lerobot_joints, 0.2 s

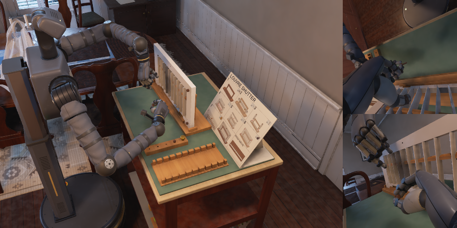R joints 15 43 -27 100 126 -40 -32, 494 -106 128, -10 89 -44, 81 32 49, 5, tips 16 37 124, 23 56 125, 7 58 125, -10 43 56, -22 42 51. L joints 96 14 -86 92 94 -79 -82, 519 -48 237, 64 -2 -77, 71 41 58, 37, tips 15 -11 125, 15 -83 126, 6 -43 74, -10 -40 66, -22 -39 59. Torso joints 733. Base. Camera 47 -1435 1191, 30 72 -63, 92 -39 -1
{"right_j1.pos": 15.1, "right_j2.pos": 42.8, "right_j3.pos": -26.9, "right_j4.pos": 99.6, "right_j5.pos": 126.3, "right_j6.pos": -40.0, "right_j7.pos": -32.4, "right_grip.pos": 5, "right_thumb_x.pos": 15.5, "right_thumb_y.pos": 36.8, "right_thumb_z.pos": 123.9, "right_index_x.pos": 23.2, "right_index_y.pos": 55.8, "right_index_z.pos": 124.5, "right_middle_x.pos": 6.5, "right_middle_y.pos": 58.1, "right_middle_z.pos": 125.4, "right_ring_x.pos": -10.5, "right_ring_y.pos": 43.0, "right_ring_z.pos": 55.8, "right_little_x.pos": -22.0, "right_little_y.pos": 41.8, "right_little_z.pos": 50.8, "left_j1.pos": 96.3, "left_j2.pos": 13.8, "left_j3.pos": -85.9, "left_j4.pos": 92.0, "left_j5.pos": 94.4, "left_j6.pos": -79.3, "left_j7.pos": -82.4, "left_grip.pos": 38, "left_thumb_x.pos": 15.3, "left_thumb_y.pos": -11.4, "left_thumb_z.pos": 124.6, "left_index_x.pos": 15.4, "left_index_y.pos": -83.2, "left_index_z.pos": 125.6, "left_middle_x.pos": 6.5, "left_middle_y.pos": -43.5, "left_middle_z.pos": 74.1, "left_ring_x.pos": -10.0, "left_ring_y.pos": -40.0, "left_ring_z.pos": 66.3, "left_little_x.pos": -21.6, "left_little_y.pos": -39.3, "left_little_z.pos": 59.0, "t1.pos": 732.6, "forward.pos": 0.0, "left.pos": 0.0, "turn_left.pos": 0.0}

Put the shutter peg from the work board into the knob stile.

{"right_j1.pos": 18.7, "right_j2.pos": 45.0, "right_j3.pos": -34.4, "right_j4.pos": 102.6, "right_j5.pos": 116.6, "right_j6.pos": -36.8, "right_j7.pos": -28.4, "right_grip.pos": 0, "right_thumb_x.pos": 16.2, "right_thumb_y.pos": 46.3, "right_thumb_z.pos": 120.8, "right_index_x.pos": 22.3, "right_index_y.pos": 51.6, "right_index_z.pos": 123.4, "right_middle_x.pos": 6.2, "right_middle_y.pos": 52.4, "right_middle_z.pos": 123.1, "right_ring_x.pos": -10.2, "right_ring_y.pos": 42.7, "right_ring_z.pos": 55.8, "right_little_x.pos": -21.5, "right_little_y.pos": 41.6, "right_little_z.pos": 51.1, "left_j1.pos": 96.2, "left_j2.pos": 15.2, "left_j3.pos": -85.3, "left_j4.pos": 93.5, "left_j5.pos": 92.7, "left_j6.pos": -77.4, "left_j7.pos": -73.0, "left_grip.pos": 24, "left_thumb_x.pos": 15.3, "left_thumb_y.pos": -21.4, "left_thumb_z.pos": 124.6, "left_index_x.pos": 15.4, "left_index_y.pos": -71.8, "left_index_z.pos": 125.6, "left_middle_x.pos": 6.5, "left_middle_y.pos": -43.5, "left_middle_z.pos": 73.5, "left_ring_x.pos": -10.1, "left_ring_y.pos": -40.8, "left_ring_z.pos": 66.2, "left_little_x.pos": -21.4, "left_little_y.pos": -39.3, "left_little_z.pos": 58.7, "t1.pos": 732.6, "forward.pos": -0.1, "left.pos": 0.0, "turn_left.pos": 0.0}
